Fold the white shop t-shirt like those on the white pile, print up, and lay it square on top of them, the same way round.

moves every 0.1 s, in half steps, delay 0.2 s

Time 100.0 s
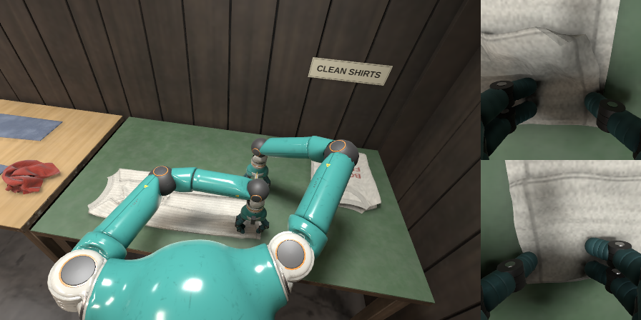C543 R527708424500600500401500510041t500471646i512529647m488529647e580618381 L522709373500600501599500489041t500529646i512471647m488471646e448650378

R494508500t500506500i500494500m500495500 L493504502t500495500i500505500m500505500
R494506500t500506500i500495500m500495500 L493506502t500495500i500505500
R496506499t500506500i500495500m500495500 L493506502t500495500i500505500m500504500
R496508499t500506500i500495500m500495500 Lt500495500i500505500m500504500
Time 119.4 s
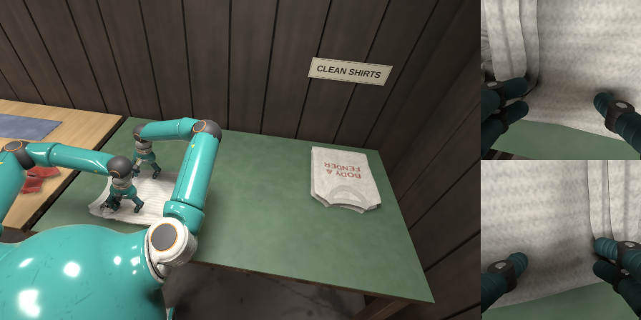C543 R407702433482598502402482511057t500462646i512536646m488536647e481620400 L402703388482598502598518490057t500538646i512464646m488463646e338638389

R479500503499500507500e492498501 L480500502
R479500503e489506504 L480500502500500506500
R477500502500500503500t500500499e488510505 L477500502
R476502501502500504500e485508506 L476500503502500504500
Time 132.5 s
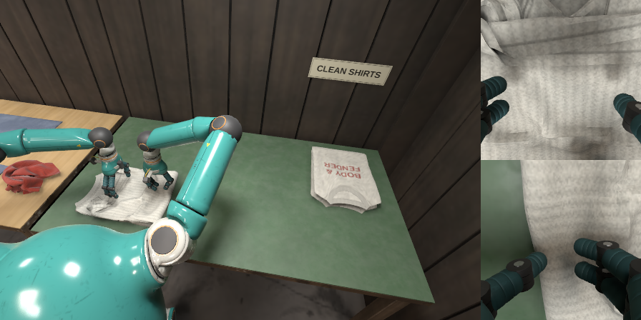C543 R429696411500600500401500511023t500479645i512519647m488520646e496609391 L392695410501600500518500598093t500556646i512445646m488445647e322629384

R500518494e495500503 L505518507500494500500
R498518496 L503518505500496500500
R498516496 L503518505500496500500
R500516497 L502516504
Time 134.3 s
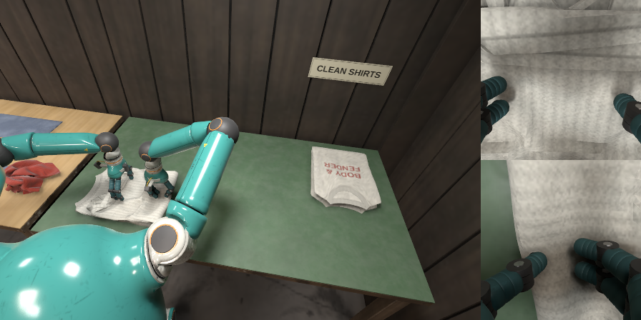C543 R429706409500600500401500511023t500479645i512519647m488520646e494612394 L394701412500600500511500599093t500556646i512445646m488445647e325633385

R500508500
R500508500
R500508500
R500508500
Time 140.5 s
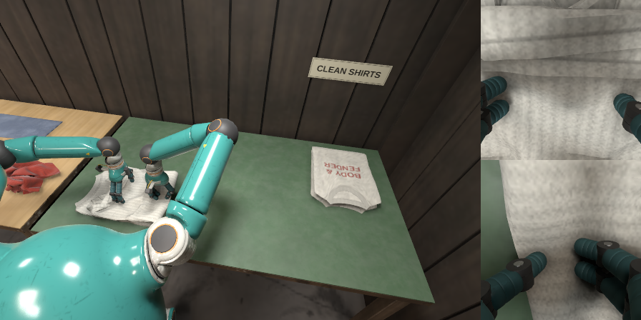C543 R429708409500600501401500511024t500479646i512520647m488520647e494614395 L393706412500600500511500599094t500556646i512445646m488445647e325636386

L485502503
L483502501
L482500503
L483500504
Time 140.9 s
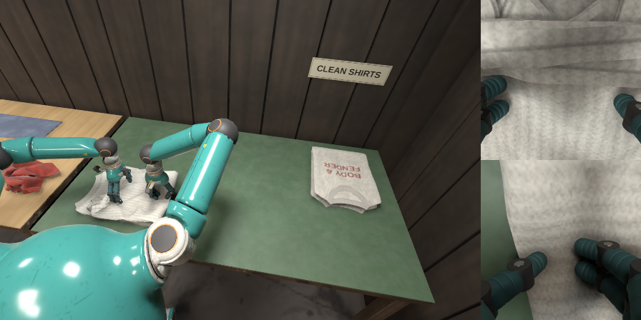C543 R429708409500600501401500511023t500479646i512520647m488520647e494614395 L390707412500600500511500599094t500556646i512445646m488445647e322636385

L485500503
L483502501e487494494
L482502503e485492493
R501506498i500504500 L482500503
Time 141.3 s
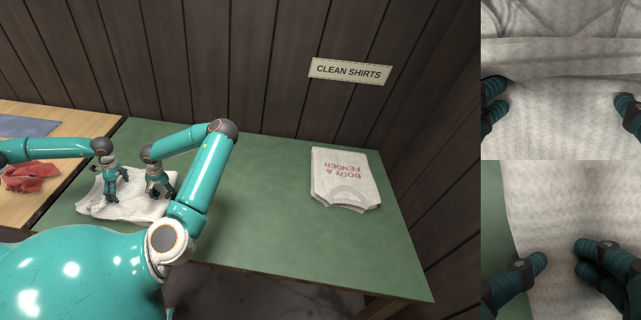C543 R429708409500600501401500511023t500479646i512520647m488520647e494614395 L387707413500600500511500599094t500556646i512445646m488445647e320636384

Rm500502500 L483500504
R500508500 L483502501
L483500501
Ri500502501 L483500504
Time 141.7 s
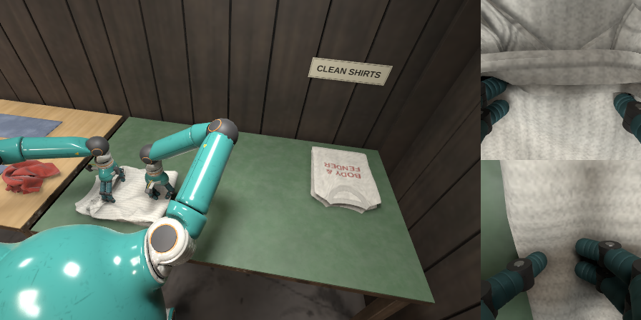C543 R429708409500600501401500511024t500479646i512521646m488520647e494614395 L383707413500600500511500599094t500556646i512445646m488445647e317635382

L483500504
Rt500497500 L485500503
L484500500
Ri500501501 L485502503
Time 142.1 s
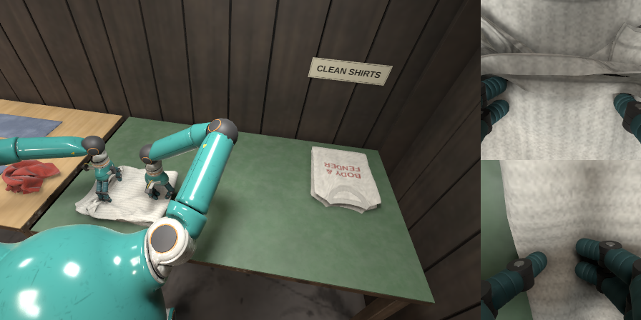C543 R429708409500600501401500511024t500479646i512521646m488520646e494614395 L379707414500600500511500599094t500556646i512445646m488445647e314635381

Rt500498501i500502501 L487502502
Rt500504499i500498499m500498499 L492500501
R503508500t500509497i500494498m500494498
Rt500511497i500492498m500492498
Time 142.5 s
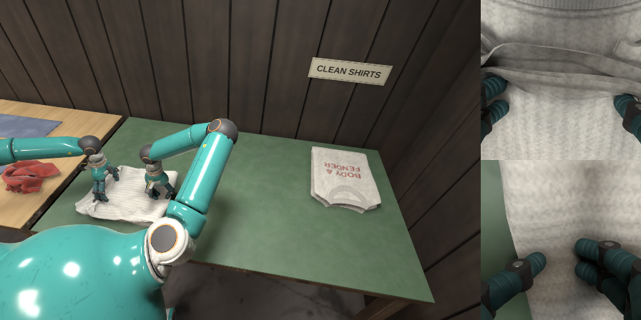C543 R429709409500600501401500511024t500478645i512520646m488520646e494614395 L376707414500600500511500599094t500556646i512445646m488445647e312635380

hold
Rt500504500i500496500m500496500
R503508500t500500501i500498500
Rt500498501i500500501m500500501
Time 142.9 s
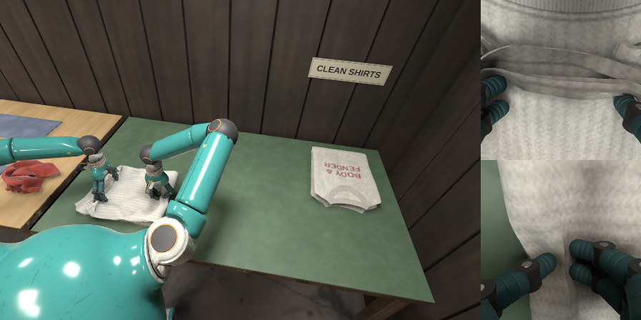C543 R429709409500600501401500511009t500488643i512514645m488514645e494614395 L376707414500600500511500599094t500556646i512445646m488445647e311635380

Rt500498501
Rt500498501
Rt500497502i500501501m500501501
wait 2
Rt500497501 L496502502t500503500i500497500m500497500
L492502504498498499500t500511500i500488500m500488500
L488502505t500511500i500486500m500486500
Rm500501501 L488502505t500513499i500489500
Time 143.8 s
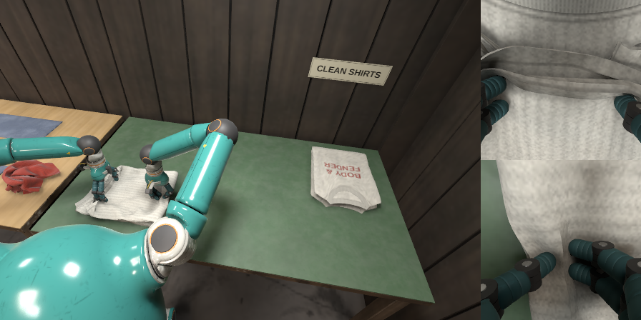C543 R429709409500600501401500511010t500487644i512515645m488514645e494614395 L375707414500600500511500599096t500557646i512444646m488444647e311635380

Ri500502501 L487502502t500509499i500493500
L487502502t500507499
L486502504i500497499
L486502504t500503498m500499499
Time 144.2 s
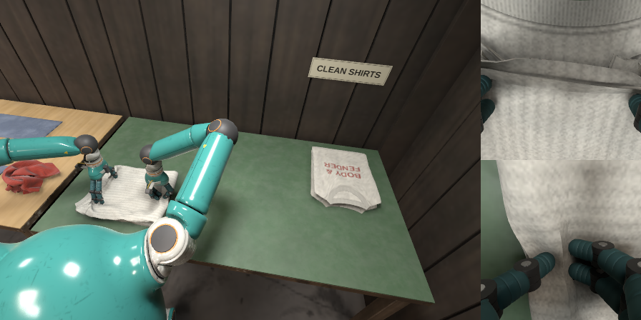C543 R429709409500600501401500511011t500486644i512515645m488514646e494614395 L373707415500600500510500599122t500571645i512431647m488432647e309635378

L486502504t500501499
L486502504t500498501
L485502506t500496501
L483502504i500501500
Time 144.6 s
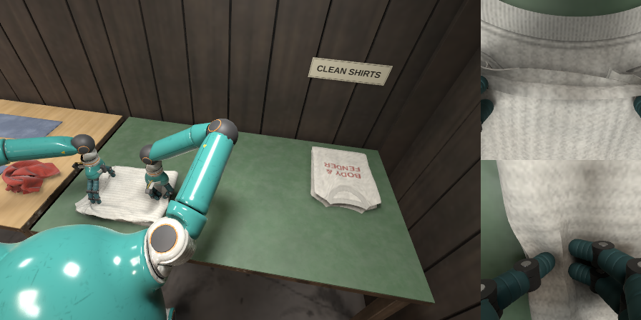C543 R429709409500600501401500511011t500486644i512515645m488514646e494614395 L369707415500600500510500599126t500574644i512429646m488431646e308635377

L485502503t500498501i500501501
L486500504i500502501m500500501
Rm500502501 L486500504
L486500504m500501501
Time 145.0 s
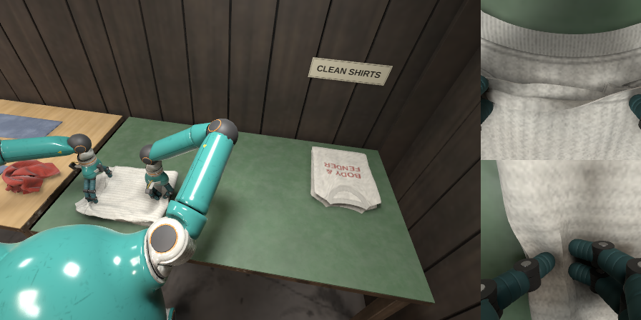C543 R429709409500600501401500511011t500486644i512515645m488514646e494614395 L366708416500600500510500599123t500570645i512430646m488431646e305635376

L486502504
L486502504
L487502502m500501500
L489500504
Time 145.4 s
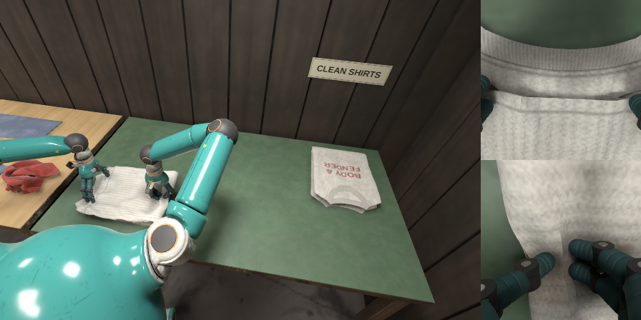C543 R429709409500600501401500511011t500486644i512515645m488514646e494614395 L363708417500600500510500599122t500570646i512431647m488431647e304635375

L490500502
L490500502
L490500502
L490502502
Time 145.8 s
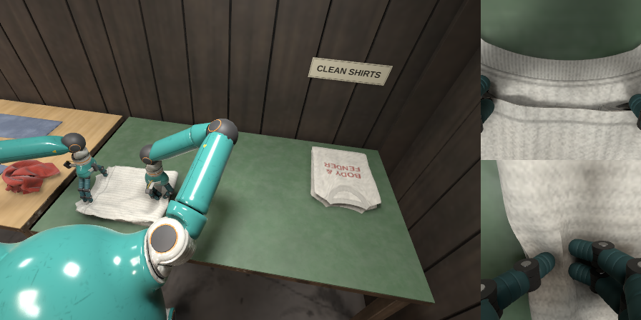C543 R429709409500600501401500511011t500486644i512515645m488514646e494614395 L361708417500600500510500599122t500570646i512431647m488432647e302635374

hold
hold
hold
hold
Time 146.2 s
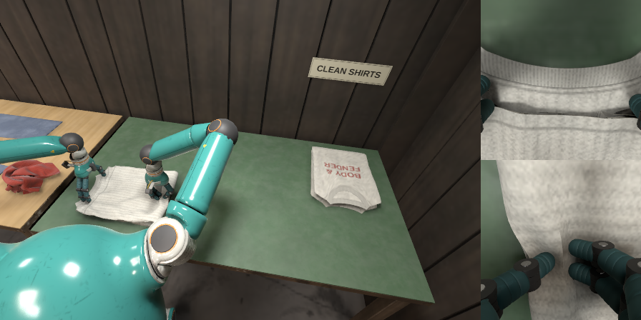C543 R429709409500600501401500511011t500486644i512515645m488514646e494614395 L359708417500600500510500599122t500570646i512431647m488432647e301635373

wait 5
R503502500t500497501 L500494500t500498500i500502500m500502500
R503496500t500494501i500505501m500505501 L500486500t500489500i500510500m500510500
R501492498t500487501i500512501m500512501 L500484500t500488500i500511500m500511500
R501488498t500482501i500517501m500518501 L500484500t500490500i500511500m500511500
R500484500497500500500t500484500i500515500m500516500 L498484499t500494499i500511499m500511499
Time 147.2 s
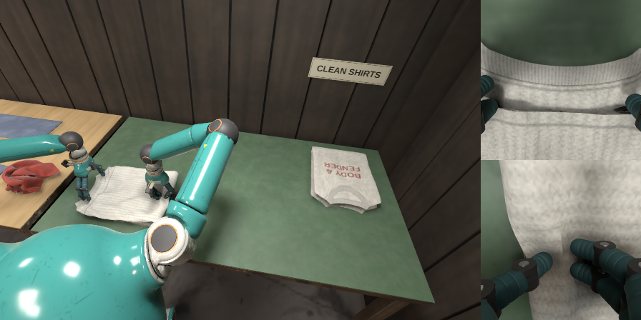C543 R429708409500600500401500511017t500483645i512517646m488516646e494614395 L359706417500600500510500599110t500564646i512437647m488437647e301635373

R500482500i500510500 L498482499500502500500t500496500i500511500m500511500
R500482500500500500500t500495500 L498482499t500495500i500511500m500511500
R500482500 L500482497500502500500t500493500i500512500m500512500
R499478504 L501480493500504500500t500492500i500512500m500512500
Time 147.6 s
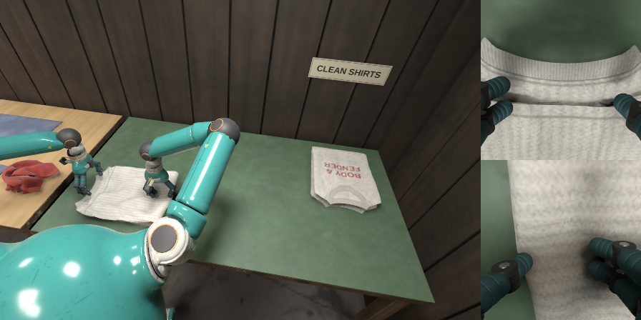C543 R430705409500600499401500511050t500466645i512533647m488533647e495613394 L359702417500600500511500599088t500556646i512450647m488450647e301633372

R498476509 L500478487500508500500t500491500i500511500m500510500e495480493
R496474515 L500476482500514500500t500491500i500505500m500505500
R493472520e493486496 L498474475500518500500t500491500i500504500m500504500
R491470526 L498474472500522500500t500492500m500502500
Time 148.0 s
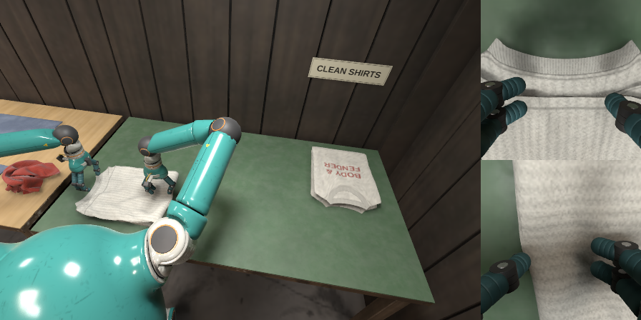C543 R429700410500600500401500511052t500465645i512534647m488534647e496611393 L359698415500600500516500599067t500547646i512463647m488463647e300630371

R490474528 L499478470500524500500t500498500i500504500m500503500
R488478527 L499482470497526500500t500488498i500512498m500511498
R485482527 L499486473497526500500t500497500i500502500m500502500
R484490526 L499490476500526500500t500487498i500507499m500508499
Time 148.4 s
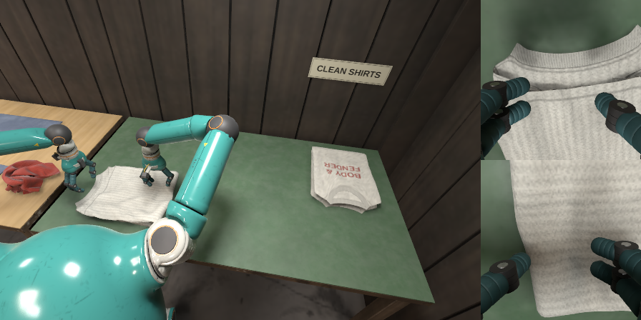C543 R427693417500600500401500511052t500465645i512534647m488534647e493609393 L359692408500600500535500594053t500538646i512468646m488467647e297627367

R478494526 L501494480500528500500t500502501i500494501m500495501
R471494528 L503498481500530500500
R466496528 L502500479500532500500
R460496529 L502498479500534500500m500497500
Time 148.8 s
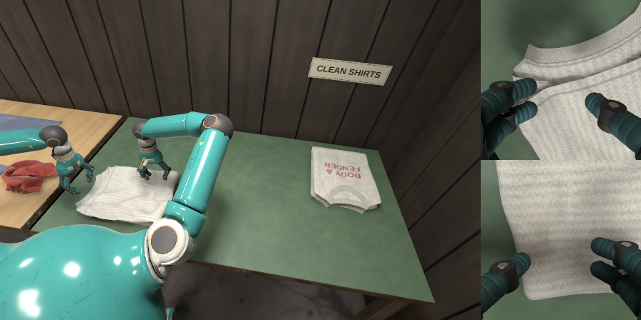C543 R423691422500600499401500511052t500465645i512534647m488534647e490610394 L359690404500600500551500586044t500531645i512470646m488470646e295626366

R454496532e453504513 L503498481498534499500
R452496533e443502512 L503498481497536500500
R450498531e443508512 L503498481499536502500
R447498529 L504500483500536500500
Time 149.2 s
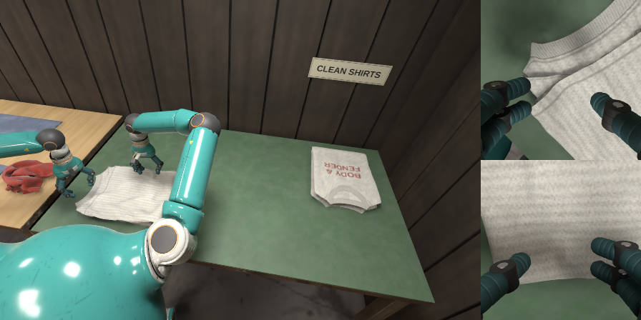C543 R413690428500600499401500511052t500465645i512534647m488534647e480611397 L359690399500600500571500570052t500535646i512466647m488466647e294626364

R447498529 L504500485500534500500
R448498527 L503500487500532500500
R449498523 L503500490500530500500
R452500517 L504500493498528499500
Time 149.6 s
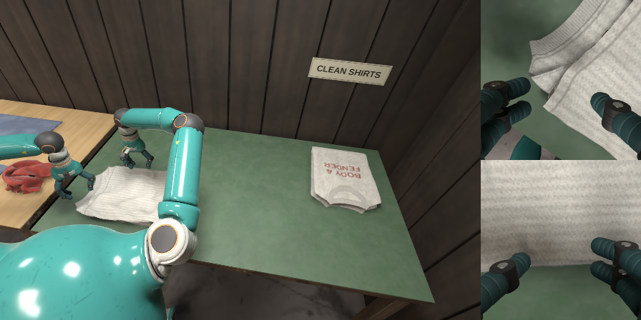C543 R402690434500600499401500511052t500465645i512534647m488534647e468614400 L360690396500600500587500548052t500535646i512466647m488466647e293626364

R457500514 L505500494498526499500
R460500511 L505500497500524500500e502496501
R461502509 L504502498500522500500
R464504509 L503502500500520500500
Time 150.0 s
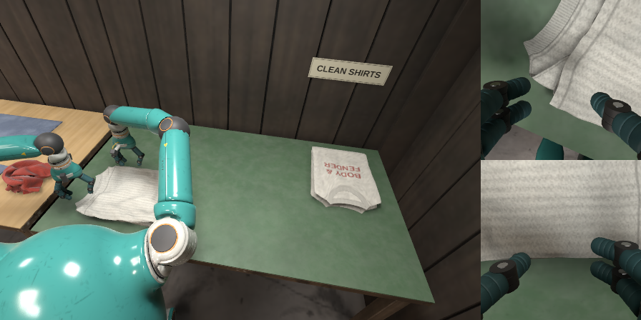C543 R392689438500600499401500511052t500465645i512534647m488534647e457618400 L361690394500600500596500529052t500535646i512466647m488466647e293627364

R465508507 L503506500500520500500
R465506507 L504506498500518500500
R466508506 L504506498500518500500
R468508507 L504506498500516500500
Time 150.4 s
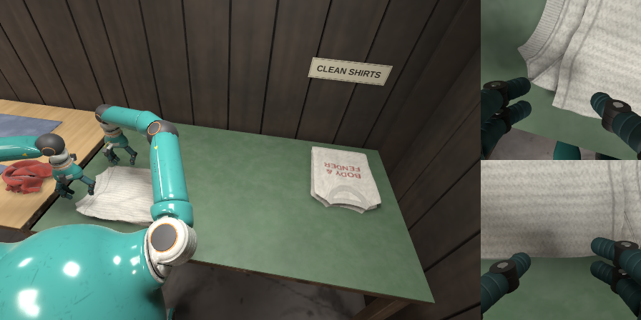C543 R384690440500600499401500511052t500465645i512534647m488534647e448621400 L362690394500600500599500514052t500535646i512466647m488466647e294627364

R469510505 L503508500500514500500
R471510504 L503508500500514500500
R472510502 L503508500500514500500
R473510501 L503508500500512500500
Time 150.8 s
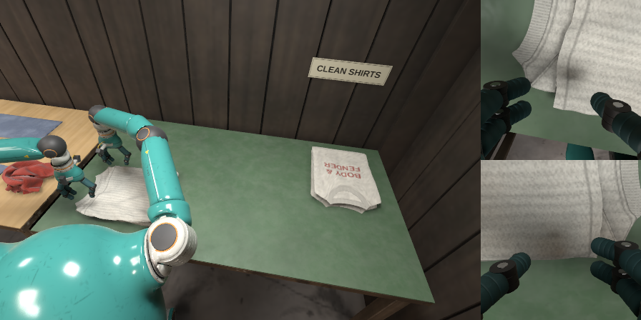C543 R376693441500600499401500511052t500465645i512534647m488534647e437627398 L363692394500600500600500500052t500535646i512466647m488466647e294629365

R474512499 L501508498500510500500
R474510499 L501508498500510500500
R477510499 L500508500500508500500
R486506498 L500506500500506500500
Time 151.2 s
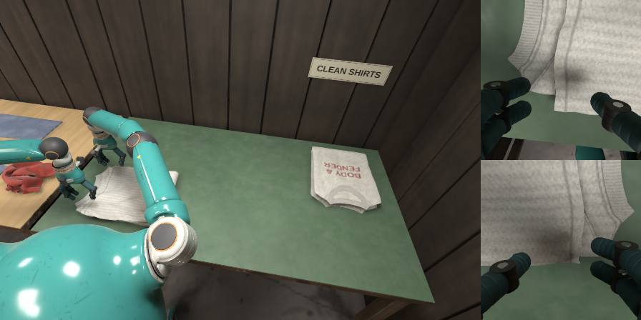C543 R370695441500600499401500511052t500465645i512534647m488534647e429632395 L363694393500600500600500492052t500535646i512466647m488466647e294630366

hold
hold
hold
R500504500 L500504500
R500508500 L500510500
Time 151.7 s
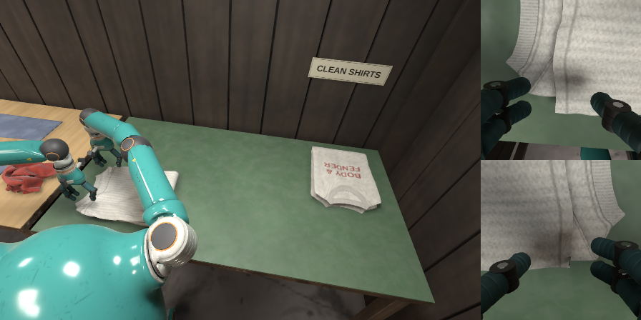C543 R368696440500600499401500511052t500465645i512534647m488534647e427633394 L363695393500600500599500489052t500535646i512466647m488466647e294630366

R497514500 L499514502
R497516500 L499518502
R497518500 L497522500
R497520500 L497524500e502502501
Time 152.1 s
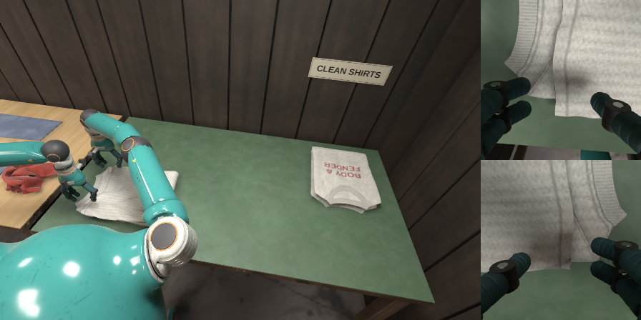C543 R368697440500600500401500511052t500465645i512534647m488534647e427634394 L363696394500600500599500489052t500535646i512466647m488466647e294631366

R496522499 L497526500e502502501
R497522500e490508497 L497524500e497512503
R496520502501500498500 L496522502e497516500
R496516502 L496520502e503510503
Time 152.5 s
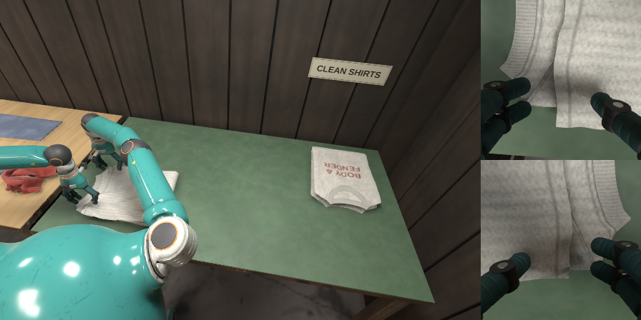C543 R367702440500600499401500511052t500465645i512534647m488534647e426637394 L363701394500600500599500489052t500535646i512466647m488466647e294632366

R497514500 L497516500
R498510499 L500512500
hold
R500502500 L500502500499500502500
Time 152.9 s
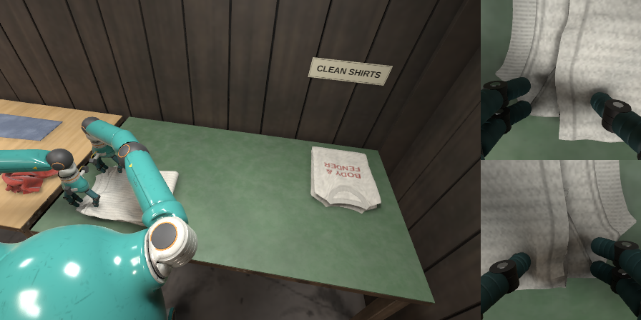C543 R367705441501600500401501511052t500464645i512534647m488534647e424639393 L362706394500600500599500489052t500535646i512466647m488466647e294635366

hold
hold
hold
R500502500 L500502500
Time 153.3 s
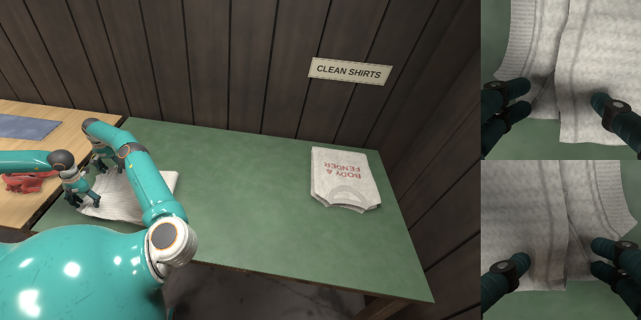C543 R367706441501600500401501511052t500464645i512534647m488534647e424639393 L362707394500600500599500489052t500535646i512466647m488466647e294635367

R500504500 L500504500
R500506500 L500504500
R500508500 L500504500
R500508500 L500506500t500500499
R500508500 L500506500
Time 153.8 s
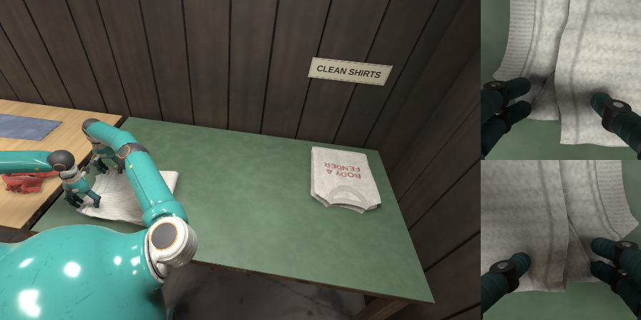C543 R367707441501600500401501511052t500464645i512534647m488534647e424640393 L362707394500600500599500489052t500535646i512466647m488466647e294635367

R500508500 L500506500
hold
R500506500
R500508500 L497504500
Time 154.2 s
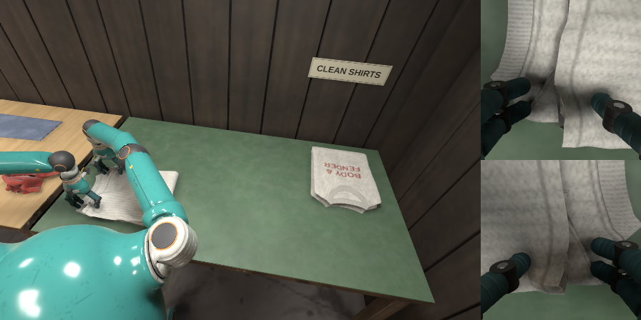C543 R367708441501600500401501511052t500465645i512534647m488534647e423640393 L362708394500600500599500489052t500535645i512466647m488466647e294636367

hold
Rt500499501 L500506500t500500501
hold
R499508502
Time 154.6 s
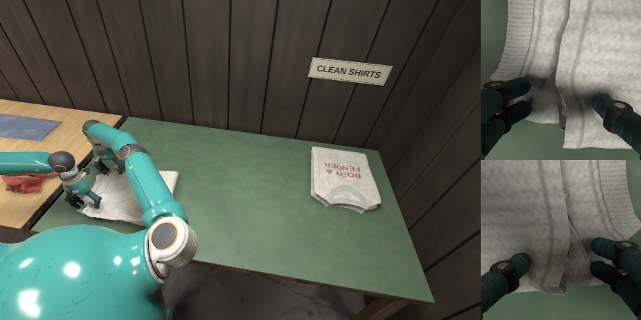C543 R367708441501600500401501511052t500465645i512534647m488534647e423641393 L362709394500600500599500489053t500536645i512466647m488466647e294636367

hold
L499506502
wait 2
Lt500501501
hold
Rt500498501
Lt500501500
hold
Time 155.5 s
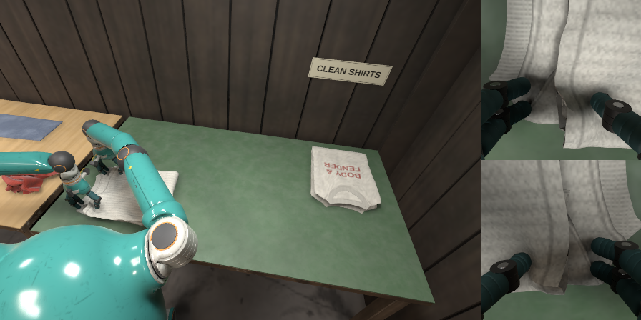C543 R367708441501600500401501511052t500465646i512534647m488534647e423641392 L362708394501600500599499489052t500535646i512466647m488466647e294636367

R500510500t500505500i500495500m500495500 Lt500495500i500505500m500505500
R503508500 L503506500
R503508500t500505500i500495500 Li500505500m500505500
R503508500t500505500i500495500m500495500 L503506500t500495500i500505500m500505500
R503508500t500505500i500495500m500495500 L503508500t500495500i500506500m500505500
R503508500t500505500i500495500m500495500 L504506501t500495500m500505500
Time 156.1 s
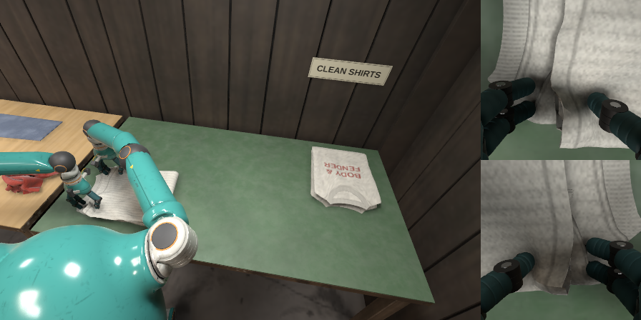C543 R368708440501600500401501511044t500468645i512530647m488530647e424640393 L363708394501600500599499489045t500532646i512470647m488470647e294636367

R503508500t500505500i500495500m500495500 L504506501t500495500i500506500m500505500
R503508500i500495500m500495500 L503506500t500495500i500506500m500505500
R503508500t500504500i500495500m500495500 L503506500t500495500i500506500m500505500
R503508500t500504500i500495500m500495500 L504508501t500495500i500506500m500505500
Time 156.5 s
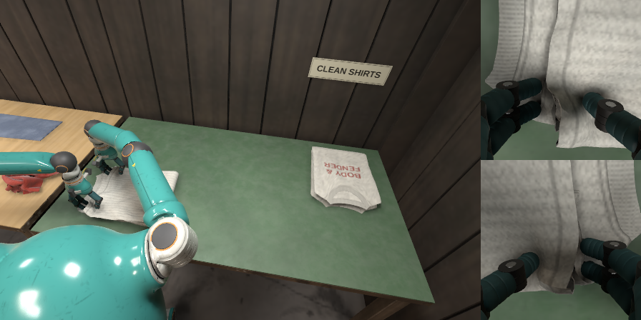C543 R369708440501600500401501511034t500473645i512524647m488525647e426639394 L364708394501600500599499489034t500527645i512476647m488475647e295637368

R506508500t500504500i500495500m500495500 L504506501t500495500i500506500m500506500
R506508500t500504500i500495500m500495500 L503506500t500495500i500506500m500506500
R504508498t500504501i500495500m500495500 L503506500i500506500m500506500
R503508500t500503501i500495500m500494500 L503506500t500496500i500506499m500506499
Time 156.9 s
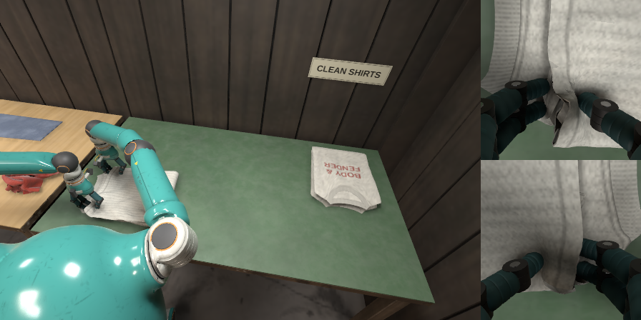C543 R370708440501600500401501511024t500477645i512518647m488519647e429638396 L365708393500600500599499489023t500522645i512484647m488482647e296637369

R504508501t500504501i500495500m500494500 L504506501t500496500i500506499m500506499
R506510500t500505500i500495500m500494499 L504506501t500496501i500506500m500506500
R506510500t500505500i500494500m500493499 L504508501t500496501i500505500m500505500
R506510500t500502500i500494500m500493499 L504508501t500496500i500505500m500506500
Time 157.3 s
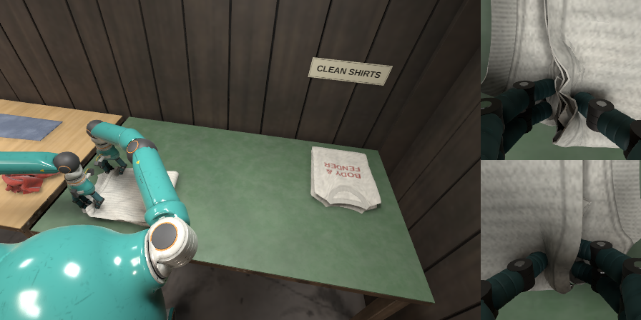C543 R371708440501600500401501511018t500480646i512514647m488516648e430637396 L366708393500600500599500489014t500519645i512489646m488486647e297637370

R506510500t500499500i500493499m500493499 L503506500t500495500i500506499m500507499
Rt500499500i500492499m500492499 Lt500495500i500506499m500507499
Ri500492499m500492499 Lt500501500i500507499m500507499
R502508501i500493499m500492499 Li500507499m500508499
